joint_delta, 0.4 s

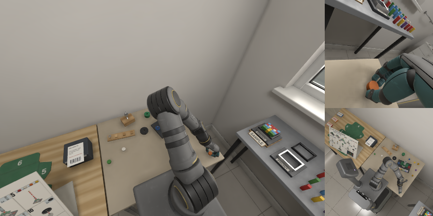R joints -8 49 -46 132 -6 26 120, 197 -257 15, -1 -4 -100, -82 -57 3, 18, tips 13 23 105, 18 54 105, 3 53 106. Torso joints 578. Base. Camera 12 127 749, 62 -27 -74, -40 -92 0

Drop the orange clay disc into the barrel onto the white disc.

R486481484509491508494484t500506499i500498499m500498498 B500500500
